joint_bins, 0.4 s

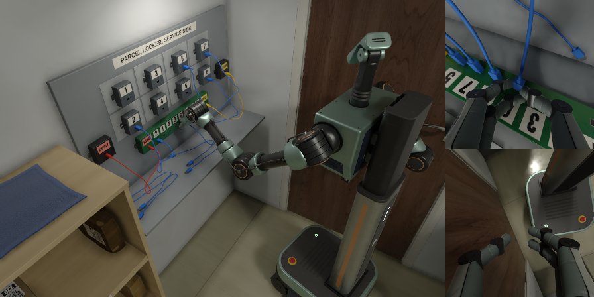R joints -50 5 136 2 -101 -77, 98 -258 664, -25 -4 -97, 14 99 -8, 27, tips 0 -23 145, 12 22 147, -12 21 146. L joints 47 12 80 20 -79 -69, 760 286 991, 74 -14 -66, -18 90 -39, 0, tips 0 8 143, 12 -15 147, -12 4 140. Torso joints 620. Base. Camera -344 1012 1849, 59 -52 -62, -69 -72 -5

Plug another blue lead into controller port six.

129 128 128 128 127 128 54 128 128 128 128 128 128 128 128 128 132 127 118 128 133 126 0 128 126 126 128 126 130 128 128 128 128 128 128 128
